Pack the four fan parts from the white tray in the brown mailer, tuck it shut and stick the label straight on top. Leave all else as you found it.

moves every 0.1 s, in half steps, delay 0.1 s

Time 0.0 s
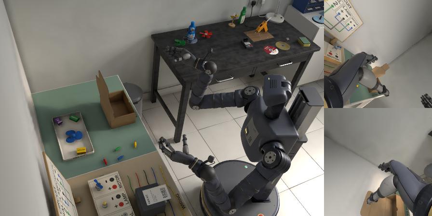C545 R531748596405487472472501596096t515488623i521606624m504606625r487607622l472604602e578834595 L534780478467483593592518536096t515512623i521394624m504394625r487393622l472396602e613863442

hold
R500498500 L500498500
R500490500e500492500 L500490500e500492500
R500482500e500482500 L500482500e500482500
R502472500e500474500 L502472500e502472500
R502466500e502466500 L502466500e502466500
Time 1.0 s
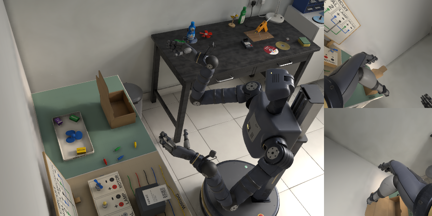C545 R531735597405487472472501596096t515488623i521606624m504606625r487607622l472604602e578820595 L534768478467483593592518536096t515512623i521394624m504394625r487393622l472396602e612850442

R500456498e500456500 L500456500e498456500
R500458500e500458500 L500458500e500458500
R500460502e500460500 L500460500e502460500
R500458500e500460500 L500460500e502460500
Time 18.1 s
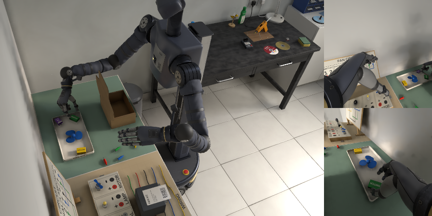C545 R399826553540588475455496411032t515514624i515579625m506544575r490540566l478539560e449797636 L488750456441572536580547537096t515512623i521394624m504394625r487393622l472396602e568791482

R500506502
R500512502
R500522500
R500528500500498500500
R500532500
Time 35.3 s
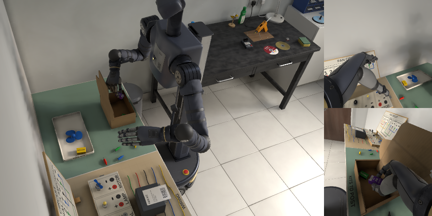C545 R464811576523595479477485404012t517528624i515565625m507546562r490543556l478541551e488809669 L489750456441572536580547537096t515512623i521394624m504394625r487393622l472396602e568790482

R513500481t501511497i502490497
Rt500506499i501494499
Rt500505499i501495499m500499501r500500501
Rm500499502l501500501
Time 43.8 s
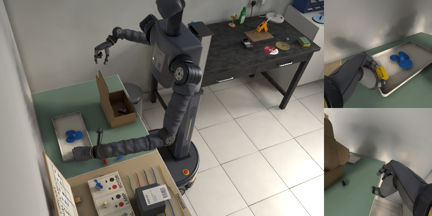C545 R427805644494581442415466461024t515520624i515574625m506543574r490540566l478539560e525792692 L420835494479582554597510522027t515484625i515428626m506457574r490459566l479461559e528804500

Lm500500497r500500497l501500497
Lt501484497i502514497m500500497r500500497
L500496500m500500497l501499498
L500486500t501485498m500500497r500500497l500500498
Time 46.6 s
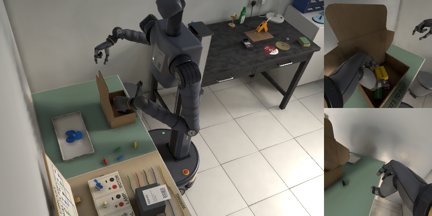C545 R427805644494581442415466461024t515520624i515574625m506543574r490540566l478539560e525793692 L463811569494581559600510497026t516483624i515428625m507455562r490457556l478459551e559814525

L461500585498502501500e432502483
L472500563e444500484
L484500539e462500487
L494500517e482500491
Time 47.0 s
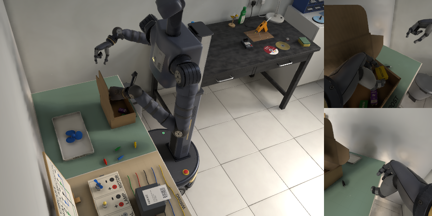C545 R426806644494581442414466461024t515520624i515574625m506543574r490540566l478539560e525793692 L457811583494581558599510496026t516483624i515428625m507455562r490457556l478459551e547814522

Le495498497
hold
hold
hold
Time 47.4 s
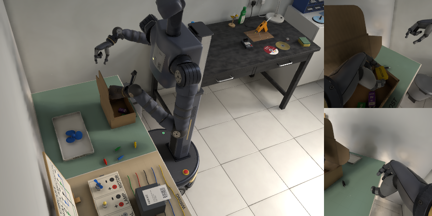C545 R427805644494581442415466461024t515520624i515574625m506543574r490540566l478539560e525792692 L457811583494581558599510496026t516483624i515428625m507455562r490457556l478459551e546814521

L500516500
L500532498
L500552498
L499564498
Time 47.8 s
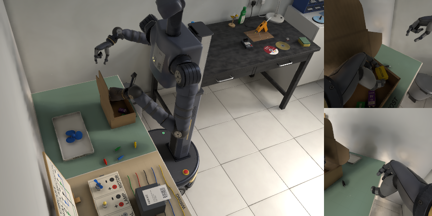C545 R427805644494581442415466461024t515520624i515574625m506543574r490540566l478539560e525793692 L457818583494581558599510496026t516483624i515428625m507455562r490457556l478459551e550814521

L498568500
L500564500
L500552500
L500538498
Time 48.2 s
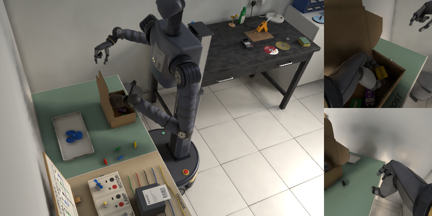C545 R427805644494581442415466461024t515520624i515574625m506543574r490540566l478539560e525793692 L456831583494581558599510496026t516483624i515428625m507455562r490457556l478459551e554814520

L500526498
L500518500t501489498i501511498
L500508500t500496500i500504500
Lt500501500i500499500
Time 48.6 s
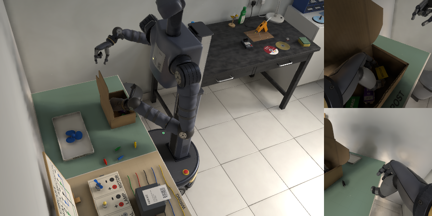C545 R427805644494581442415466461024t515520624i515574625m506543574r490540566l478539560e525793692 L456835583494581558599510496027t516483624i515428625m507455562r490457556l478459551e555813520

Lt500502500i500498500
Lt500503500i500497500
Lt500504500i500496500
Lt500505500i500493500m500501505r500500503l500501502
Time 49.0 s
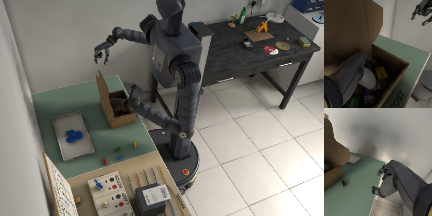C545 R427805644494581442415466461024t515520624i515574625m506543574r490540566l478539560e525793692 L456835583494581558599510496032t515487624i515424626m507455562r490457556l478459551e555813520

Lt500502500i500494500m500502507r500501504l501502505
Lm500502507r500502507l500501504
Lm500500506
Li500499500m500500505r500499503l500500502
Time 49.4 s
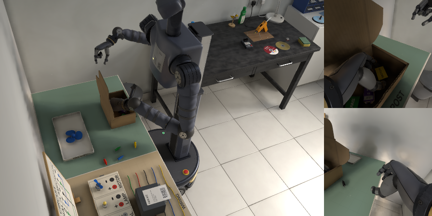C545 R427805644494581442415466461024t515520624i515574625m506543574r490540566l478539560e525793692 L456835583494581558599510496036t515489624i515419625m507457571r490460563l478460556e555813520

Lr500500502
Lr500500502l501500502
hold
Lr500501501l501500501
Ll500500501
L500492500
L502480500l500501501
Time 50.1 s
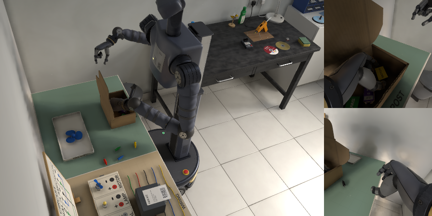C545 R427805644494581442415466461024t515520624i515574625m506543574r490540566l478539560e525793692 L456835583494581558599510496036t515489624i515418625m507457574r490460566l478460559e555813520

L500462500
L500446500
L500434500498500500500
L500428500
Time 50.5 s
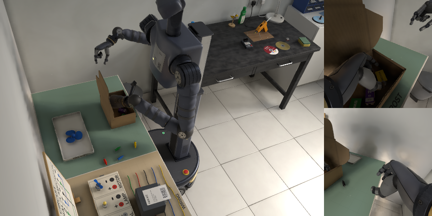C545 R427805644494581442415466461024t515520624i515574625m506543574r490540566l478539560e525793692 L456826583494581558599510496036t515489624i515418625m507457574r490460566l478461559e552814520

L500440500
L500460500
L500478500
hold
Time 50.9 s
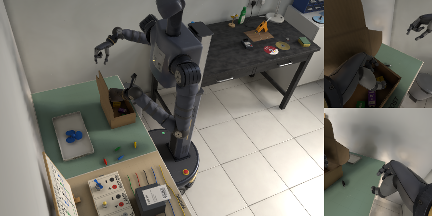C545 R427805644494581442415466461024t515520624i515574625m506543574r490540566l478539560e525793692 L456815583494582557599510496036t515489624i515418625m507457574r490460566l478461559e548814521

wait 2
Li500499500
Lt500505501i500493501
Lt500514501i500485500
Lt499519499i500481498
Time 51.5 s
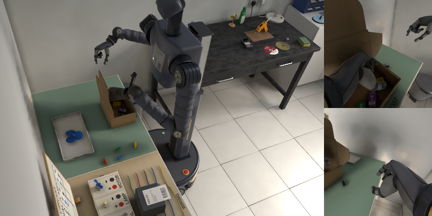C545 R427805644494581442415466461024t515520624i515574625m506543574r490540566l478539560e525793692 L456814583494582558599510496047t515495625i515410626m507457574r490460566l478461559e548814521

Lt500517498i501485498
Li500492498
hold
Li500499500
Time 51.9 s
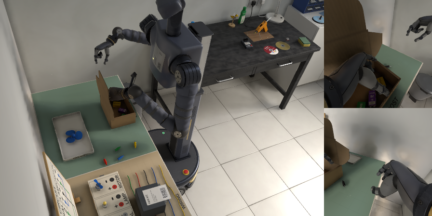C545 R427805644494581442415466461024t515520624i515574625m506543574r490540566l478539560e525793692 L456814583494582558599510496071t515512623i515395624m507457574r490460566l478461559e548814521

hold
hold
L508500485501500502500t500491501i500504501
L520498468503500505500t500484501i500512502
L537498443502502507500t500485498i500512501
